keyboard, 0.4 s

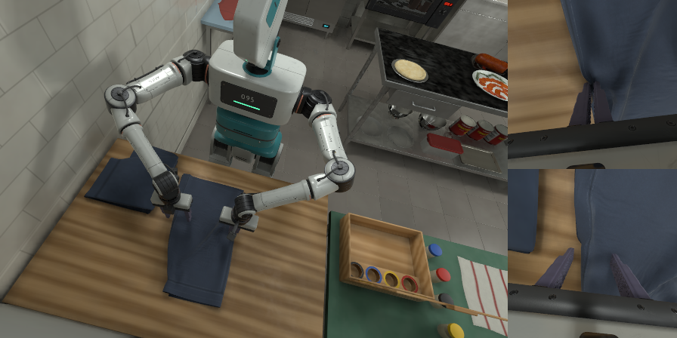R -161 940 367, 5 100 -1, 99 -5 -14, 72. L 55 949 318, -8 100 1, -97 -8 21, 7. Base. Camera 1805, 12 83 55, 99 -15 0

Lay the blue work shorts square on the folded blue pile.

R> f8
